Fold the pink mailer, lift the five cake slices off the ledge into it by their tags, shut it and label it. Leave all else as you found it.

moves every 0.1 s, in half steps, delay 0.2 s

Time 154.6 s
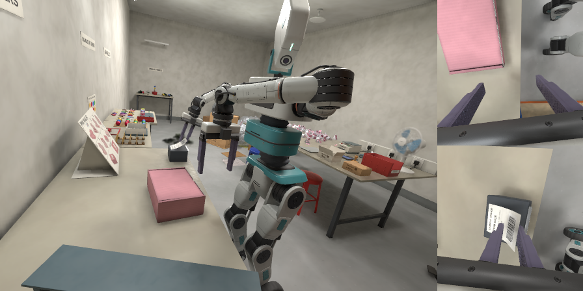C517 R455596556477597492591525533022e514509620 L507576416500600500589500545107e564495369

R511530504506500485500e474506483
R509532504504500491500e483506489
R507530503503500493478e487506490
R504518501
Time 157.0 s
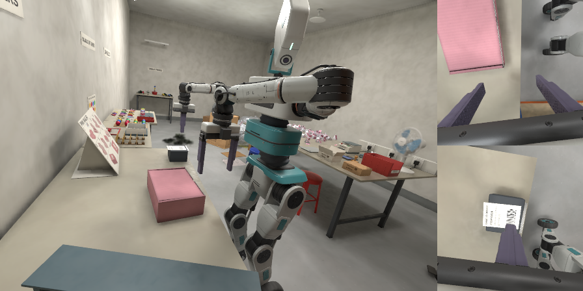C517 R452580555501600500594499534000e501509612 L507576416500600500589500545107e564495369

R446548479512500468522e420520396
R453540484511500472500e434520395
R459538484509500476500
R465536486508500480500
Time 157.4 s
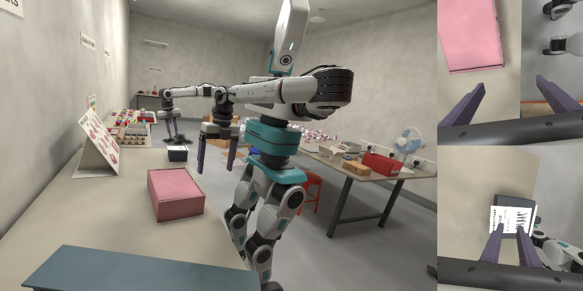C517 R440591550526596509590472532027e483514593 L507576415500600500589500545107e564495369

R480540492507500488500
R491544496505500493500
R499546502503498499503
R505538504
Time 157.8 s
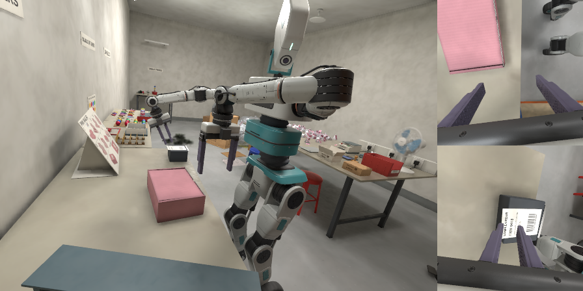C517 R435599548540591514586458530027e474519571 L506576415500600500589500545107e564495369

R510520506499500502500
R515502506
R513486505
R513480505
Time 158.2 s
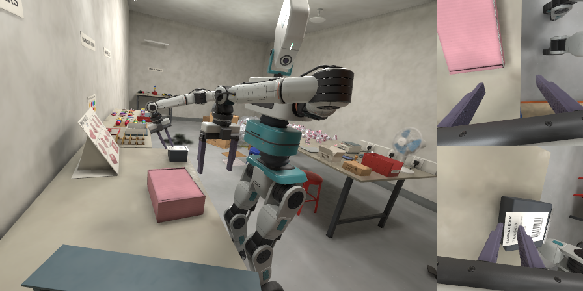C517 R436606549540591514585458530030e474523569 L507576416500600500589500545107e564495369

R523486507
R529494509
R532500512
R532500512
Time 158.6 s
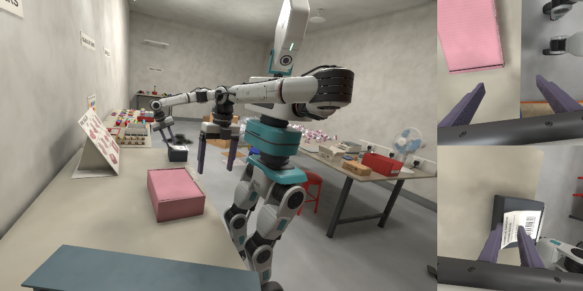C517 R440603550539591514586458530030e476522576 L507576415500600500589500545107e564495369

R532500511
R527500508
R513500505
hold
